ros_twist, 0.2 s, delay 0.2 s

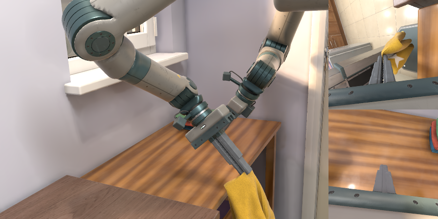R 342 -76 856, 56 0 -83, 0 -100 0, 0. L 168 174 869, -67 0 -74, 74 0 -67, 3. Base. Camera -99 1024 1285, 48 -83 -27, -87 -49 -5

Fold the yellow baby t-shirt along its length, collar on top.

right_twist: {linear: {x: 0.000, y: 0.000, z: 0.000}, angular: {x: 0.00, y: 0.00, z: 0.00}}
right_gripper: {position: 0.000}
left_twist: {linear: {x: 0.001, y: 0.000, z: -0.028}, angular: {x: 0.00, y: 0.00, z: 0.00}}
left_gripper: {position: 0.006}
cmd_vel: {linear: {x: 0.000, y: 0.000}, angular: {z: 0.00}}
